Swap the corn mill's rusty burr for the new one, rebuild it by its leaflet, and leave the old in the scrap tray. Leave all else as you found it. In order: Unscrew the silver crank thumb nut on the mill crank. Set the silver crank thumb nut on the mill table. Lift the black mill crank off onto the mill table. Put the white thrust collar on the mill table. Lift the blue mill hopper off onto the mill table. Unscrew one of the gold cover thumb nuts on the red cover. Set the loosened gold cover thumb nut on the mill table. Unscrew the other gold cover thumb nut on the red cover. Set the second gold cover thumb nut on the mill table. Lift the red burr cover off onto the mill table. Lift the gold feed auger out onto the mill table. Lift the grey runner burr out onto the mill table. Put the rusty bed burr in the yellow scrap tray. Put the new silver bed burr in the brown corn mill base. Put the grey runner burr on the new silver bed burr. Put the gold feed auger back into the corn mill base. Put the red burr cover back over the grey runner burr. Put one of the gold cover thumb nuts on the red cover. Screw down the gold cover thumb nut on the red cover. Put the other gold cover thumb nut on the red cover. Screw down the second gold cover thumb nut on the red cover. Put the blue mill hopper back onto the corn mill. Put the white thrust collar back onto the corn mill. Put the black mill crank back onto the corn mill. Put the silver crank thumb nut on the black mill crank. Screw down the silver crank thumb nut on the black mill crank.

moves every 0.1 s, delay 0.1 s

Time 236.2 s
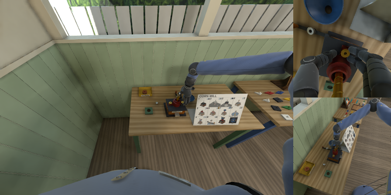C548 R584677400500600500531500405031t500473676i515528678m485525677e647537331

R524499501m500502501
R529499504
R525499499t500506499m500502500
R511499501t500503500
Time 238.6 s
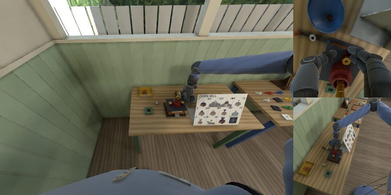C548 R590676405500600499531499405036t500472677i515527678m485535680e648537330

R485498493m500489498
R489499484m500491498
R493499473m500493498e510499491
R510498485m500499500
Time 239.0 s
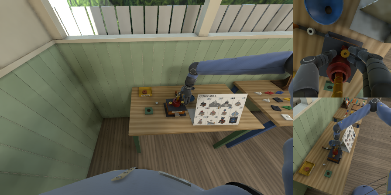C548 R584676400500600500531500405031t500472677i515527678m485525678e648538331

R524498502m500503501
R529499504t500504499
R526499499t500506499
R512498506t500502500
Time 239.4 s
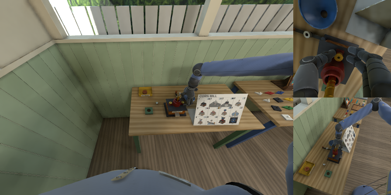C548 R592676398500600500531500405033t500470677i515527678m485525678e653537326

R500498516m500501500
R495499514
hold
hold
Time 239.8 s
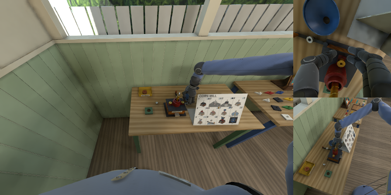C548 R594676402500600500531500405031t500472677i515527678m485526678e651537327

hold
R500498499
R499498499
R497498494
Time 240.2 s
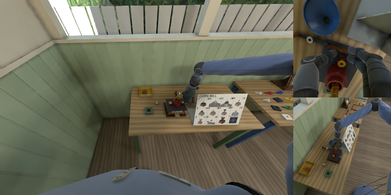C548 R595676402500600500531500405031t500472677i515527678m485526678e651537327

R495498492
R492498505
R489498517e484501515
R484499508
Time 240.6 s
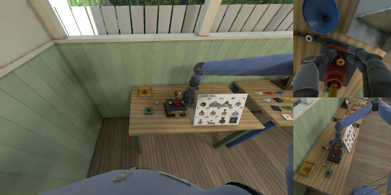C548 R593676402500600500531500405031t500472677i515527678m485526678e651537328

R480499493
R481499491m500492498
R484498494m500491498
R489498484500500500500m500492498
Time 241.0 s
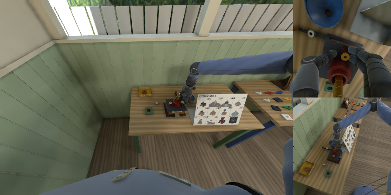C548 R586676402500600500531500405034t500472677i515527678m485531679e647537331

R494498473
R510498485m500499500
R524498502m500502501e510499491
R529499504m500503501
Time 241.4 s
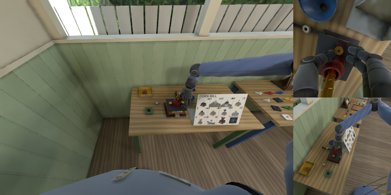C548 R586676396500600501531501405035t500468678i515527678m485524677e651537328

R526500499t500507498
R511499501t500503499
R496498509t500500499
R488498520t500499500
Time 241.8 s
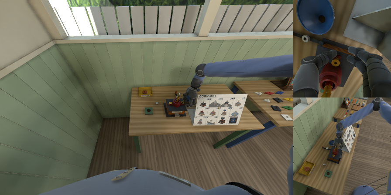C548 R595677398499600500531500405031t500473676i515527678m485526678e654537325

R486499524
R484499509
R481498492
R482498490m500491498
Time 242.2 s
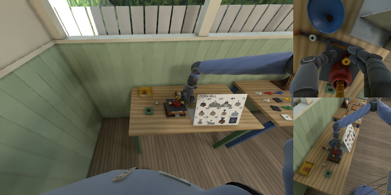C548 R591677404500600499531499405035t500472676i515527678m485534679e648538330

R485497493m500490498
R489498484m500492498e502499498
R494498474
R510498485m500500501
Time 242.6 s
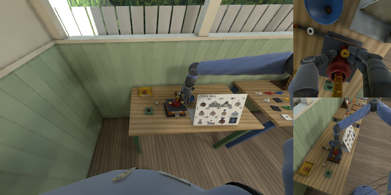C548 R584677400500600500531500405031t500472676i515527678m485525678e648538331

R524498502m500503501
R529499504t500505499
R526500499t500506499
R512499506
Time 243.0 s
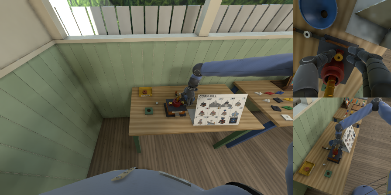C548 R592676398500600500531500405033t500471677i515527678m485526678e653537326

R500498516t500501500
R495498514t500499500
R496499505t500499500
hold
